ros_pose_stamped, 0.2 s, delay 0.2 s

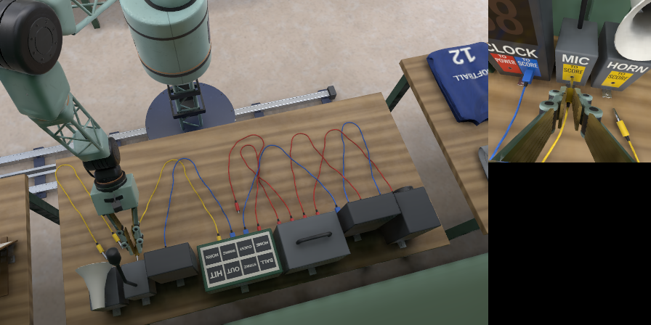R -268 -748 61, 0 -64 -77, -100 0 0, 12. Base. Camera -7 -1044 1302, 12 37 -92, 97 -25 2
pose: {position: {x: -0.2680, y: -0.7485, z: 0.0614}, orientation: {x: 0.666, y: -0.664, z: 0.241, w: 0.241}}
gripper: {position: 0.0122}
base: {forward: 0.0000, left: 0.0000, turn_left: 0.000}

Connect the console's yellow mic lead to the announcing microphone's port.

pose: {position: {x: -0.2685, y: -0.7632, z: 0.0626}, orientation: {x: 0.665, y: -0.663, z: 0.242, w: 0.243}}
gripper: {position: 0.0003}
